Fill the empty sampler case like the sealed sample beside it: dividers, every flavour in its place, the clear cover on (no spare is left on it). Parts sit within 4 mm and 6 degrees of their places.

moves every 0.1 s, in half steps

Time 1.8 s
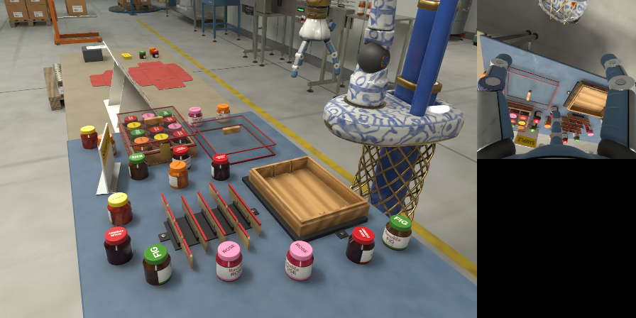C530 R563574523500600500524500403142t500418647i571541647m429541647e627493571

hold
R496502502t500506500i495497500m505497500
R490506502t500512500i490494500m510494500
R489506501t500511500i490494500m510494500
Rt500509499i491495499m509495499
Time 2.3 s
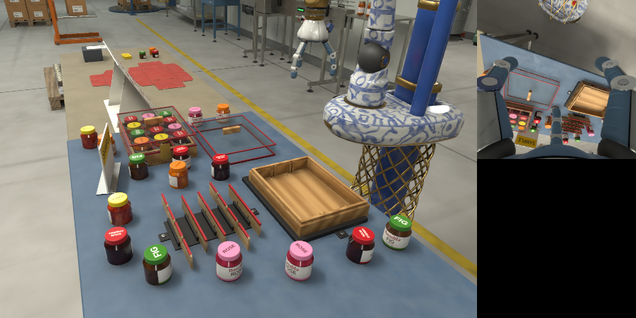C530 R562575524500600500524500403131t500427647i563537647m437537647e626493570

R499498501t500506500i491495500m509495500
Rt500505500i490495500m510495500
Rt500506500i490494500m510494500
R500500500t500507500i490494500m510494500
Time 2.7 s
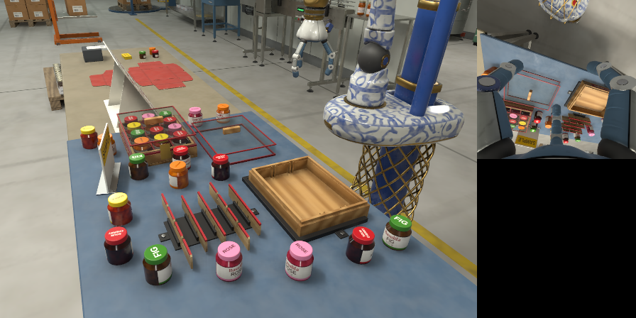C530 R561575524500600500524500403105t500436647i551530647m449530647e626493570

Rt500508500i490494500m510494500
Rt500508500i490494500m510494500
Rt500508500i490494500m510494500
Rt500508500i490494500m510494500 B502504502
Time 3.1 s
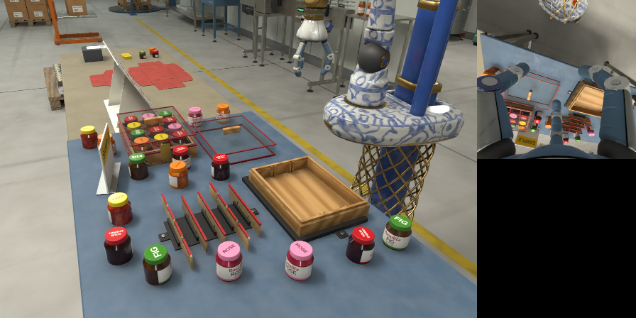C530 R561575524500600500524500403081t500446647i539523647m461523647e626493570

Rt500509500i489494500m511494500 B507513504
Rt500509500i489494500m511494500 B512523508
Rt500512500i489494500m511494500 B516532511
Rt500512500i489494500m511494500 B520540514
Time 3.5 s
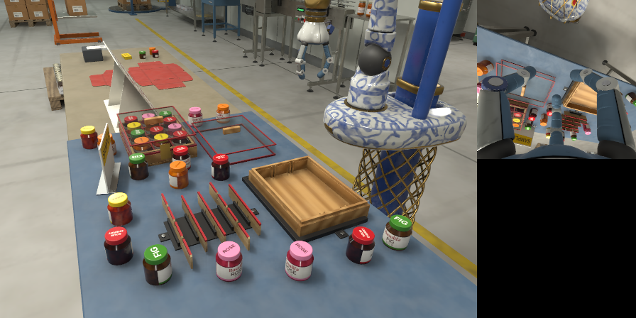C530 R560575513500600499526499404055t500457647i527516647m473516647e624493560

Rt500512500i489494500m511494500 B524547516
Rt500512500i495497500m505497500 B527553519
Rt500513500i495497500m505497500 B529557520
Rt500513500 B530560521
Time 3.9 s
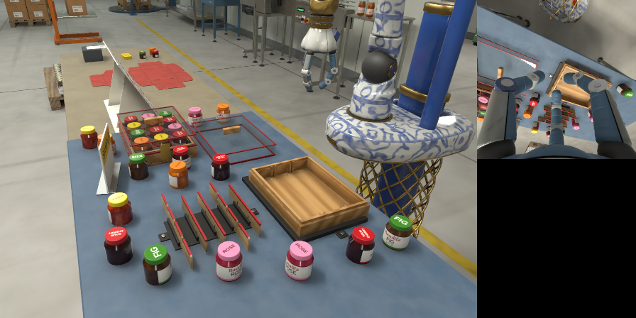C530 R559575488500600499531500405033t500470647i519511647m481511647e619493535

Rt500505498i491494496m509494496 B530561521
Rt500502500i499499500m501499500 B530560521
Rt500502500i501500500m499500500 B529558520
B527553519
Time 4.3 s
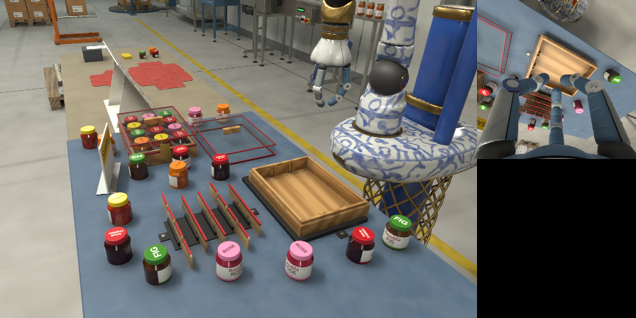C530 R559575450500600500537500407021t500479646i515508646m485508646e616493505

B523546516
B520539514
B516531511
B512523508
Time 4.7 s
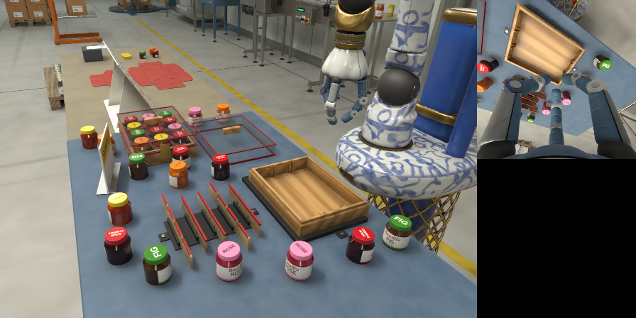C530 R560575427500600500541500409022t500481647i516509647m484509647e615493485

B506513504
hold
hold
hold
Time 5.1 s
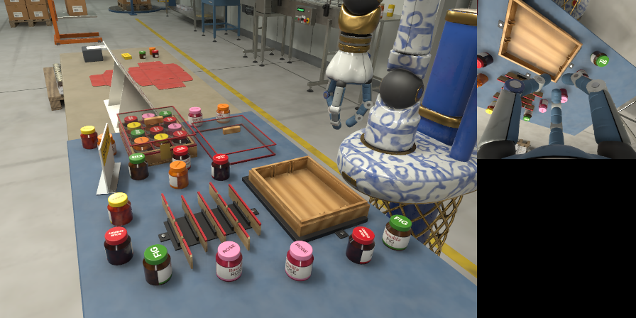C530 R561575424500600500542500409022t500481647i516509647m484509647e615493481

hold
hold
hold
hold
R496500499500504500500
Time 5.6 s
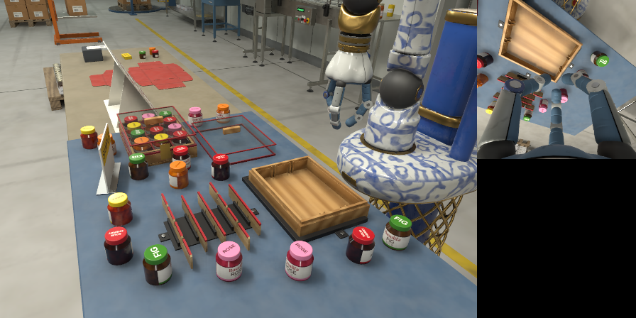C530 R561575424500600500542500409022t500481647i516509647m484509647e615493481

R484504494500518500500
R467510489500536500500
R450516484500554500500
R435522482499572499500
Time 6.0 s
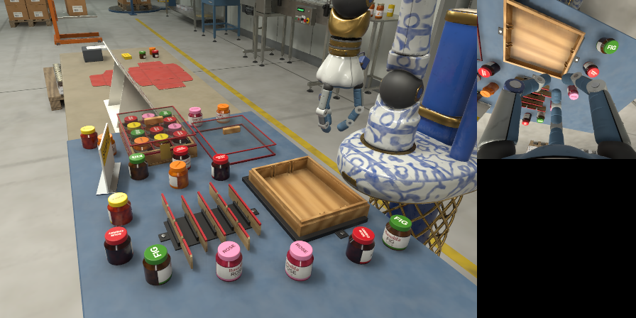C530 R556576422500600500524500403022t500481647i516509647m484509647e610494477

R426530481499584499500
R416536483500592500500
R413542486501596501500e432526459
R415544490501594501500e432528465
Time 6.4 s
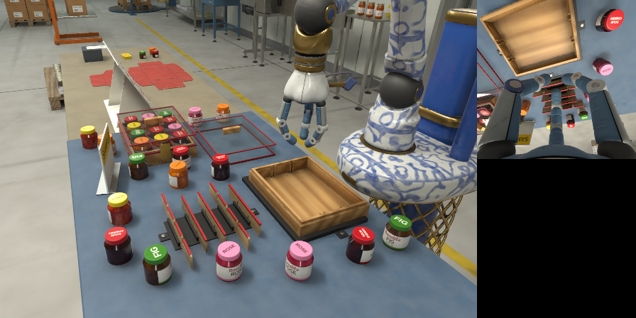C530 R537584417501600500454500411022t500481647i517509647m484509647e597498467

R419546497500588503500e438530470
R431542499500576503500e449528475
R446534500500560503500e460524482
R463524502500542503500
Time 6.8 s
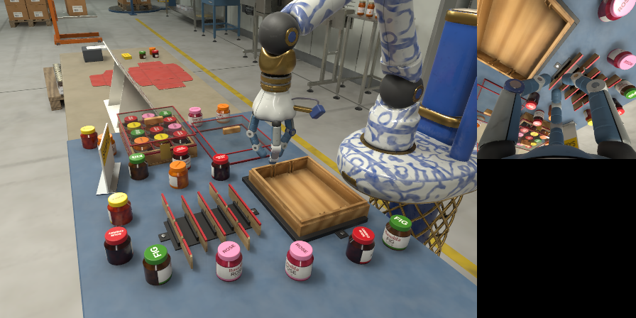C530 R523592417501600500416501446022t500481647i517509647m483509647e585505462

R482514502500522503500
R494504500499508501500
hold
hold
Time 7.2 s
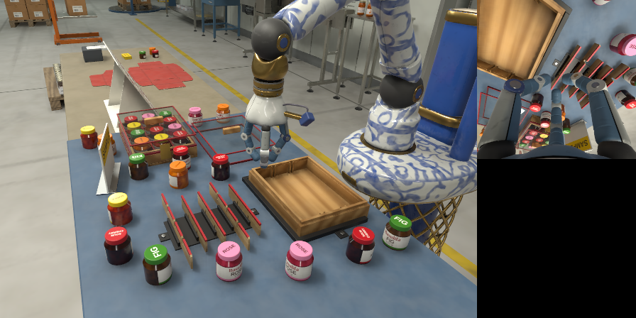C530 R520595417500600500409500459022t500481647i517509647m484509647e583506461

hold
R483514489
R462532479
R442554466
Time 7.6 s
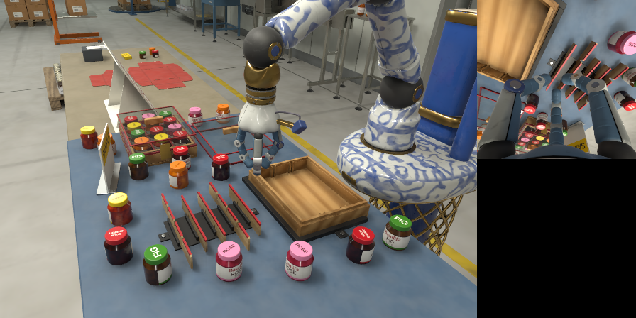C530 R514599414500600500409500459022t500481647i517509647m483509647e579509458

R432564459
R435570462
R446568470
R469556483
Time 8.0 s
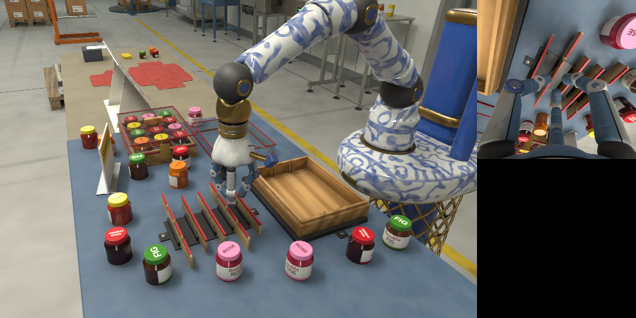C530 R502614406501600500409501459022t500481647i517509647m483509647e566523450

R490540493
R500524500
R501512501
hold
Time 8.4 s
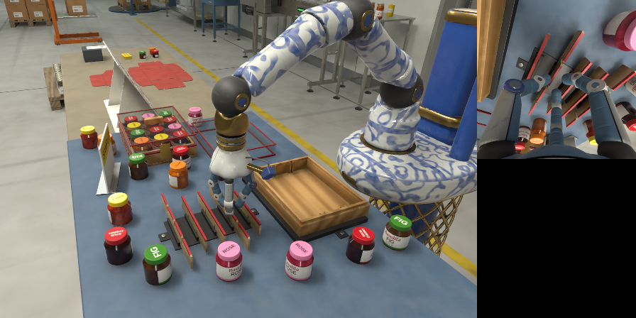C530 R502619406500600500409500459022t500481647i517509647m483509647e564526449

R500500500
hold
hold
R499514501
R500528503
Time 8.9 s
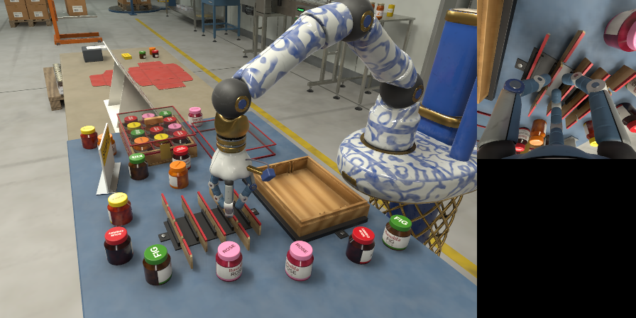C530 R502621406500600500409500459022t500481647i517509647m483509647e564527448

R500532500
R501526501
R501518501
R500508500
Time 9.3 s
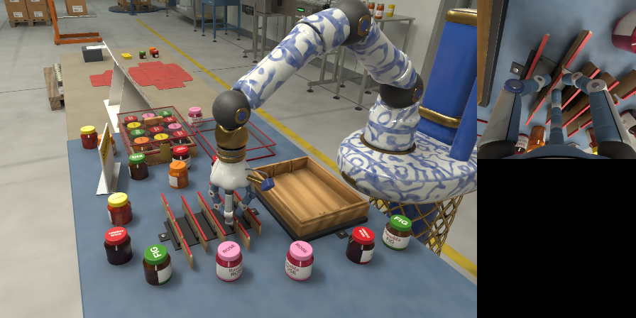C530 R502626406500600500409500459022t500481647i517509647m483509647e563529448

R500502500
R500500500
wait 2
Rt500505500i495498500m505498500
hold
Rt500505500i495498500m505498500
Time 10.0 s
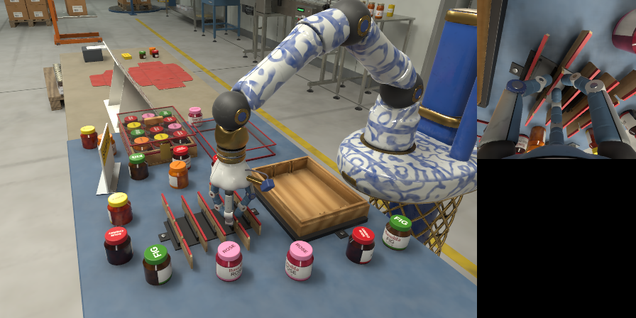C530 R502626406500600500409500459016t500484647i514508647m486508647e563529448

Rt500505500i495497500m505497500
Rt500505500i496497500m504497500
Rt500505500i495497500m505497500
Rt500500499i495497500m501499500
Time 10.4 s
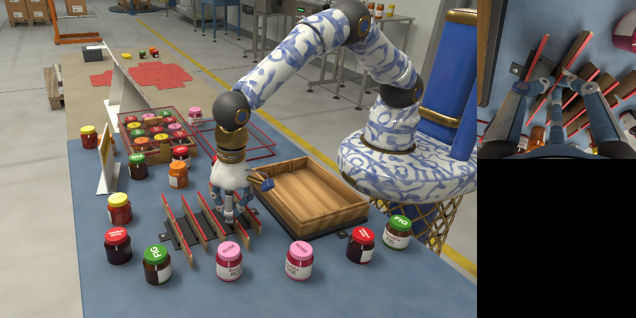C530 R502626406500600500409500459007t500488647i510506647m490506647e563529448

Rt500499499i494496499
Rt500506498i495496497m506496497
Rt500514494i487492490m515491490
Rt500521489i481488483m523487483
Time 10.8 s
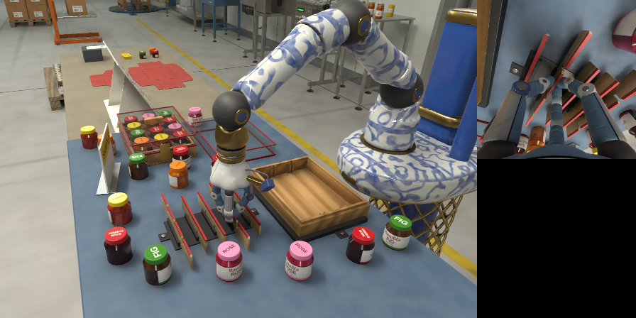C530 R502626406500600500409500459002t500489647i506505647m493505646e563529448

Rt500521488i478486482m523486483
R500486500m522486483
R500462500
R519442509
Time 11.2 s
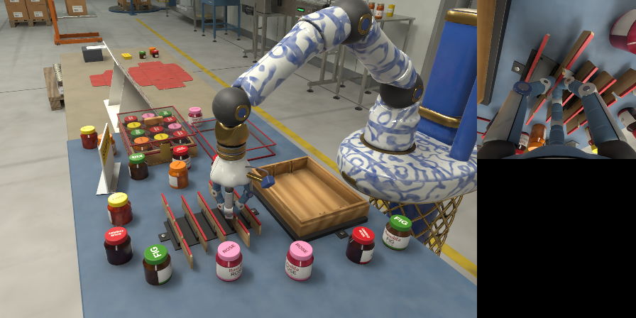C530 R502624406500600500409500459000t500490646i505505646m494505646e564527448

R551434522i479486483
R579440535
R598456544
R608470547
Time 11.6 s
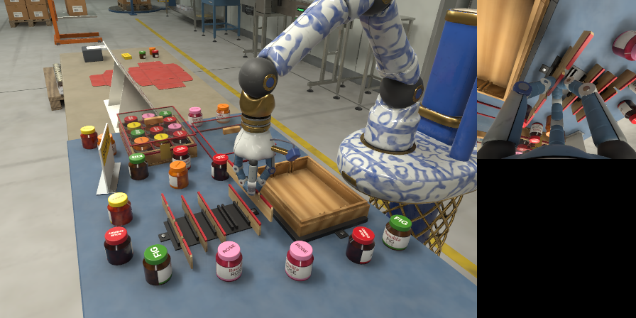C530 R516610413499600499409499459000t500490646i505505646m494505646e576512455

R614478547
R611488547
R607496546
R579510535
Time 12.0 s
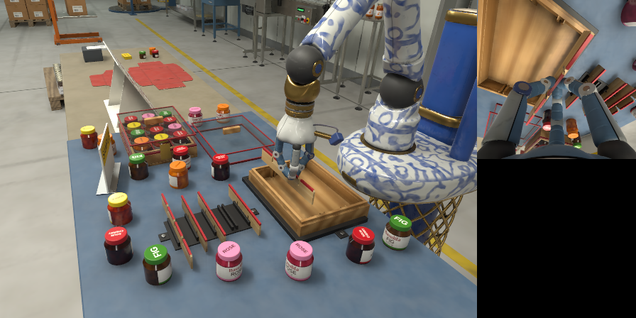C530 R537608422499600499409499459000t500490646i505505646m494505646e593500466

R540528518
R510534504
R500524500
R500510500
